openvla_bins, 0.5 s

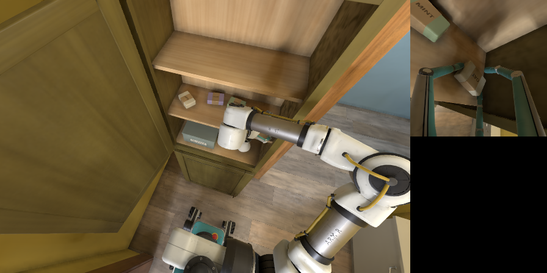R 267 -68 782, 64 -22 74, 77 23 -60, 69, tips 0 -47 200, 19 11 200, -45 29 200. Base. Camera 1817, 0 -48 -88

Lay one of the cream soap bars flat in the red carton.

107 136 98 125 125 130 79 128 128 128 128 128 128 128 128 128 128 128 128
